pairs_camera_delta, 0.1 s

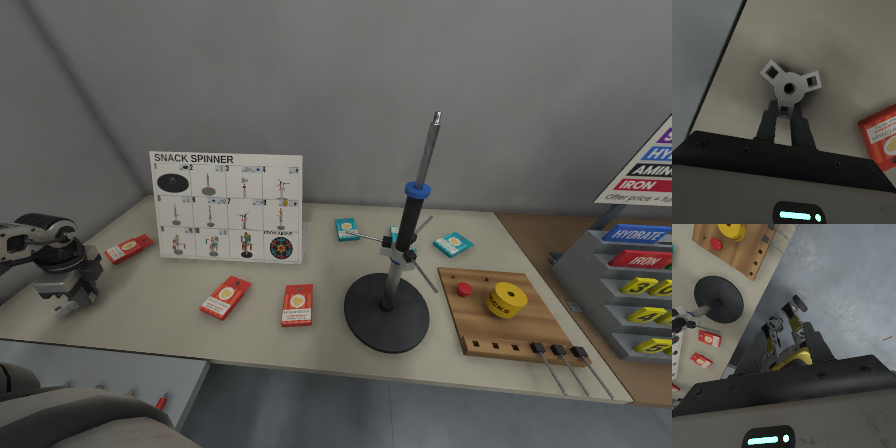R 286 65 130, 0 77 64, 64 49 -58, 51. L -602 176 544, -25 78 57, -23 -62 75, 19. Base. Head 20 40. Camera 506, 0 -76 -64

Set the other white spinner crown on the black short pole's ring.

R: position x=+0 y=+0 z=+0 rotation rx=+0.0 ry=+0.1 rz=+0.0 | L: position x=+20 y=-14 z=-16 rotation rx=+0.0 ry=+2.3 rz=+1.9 grip=-19 | base forward=+0 left=+0 turn_left=+0.0
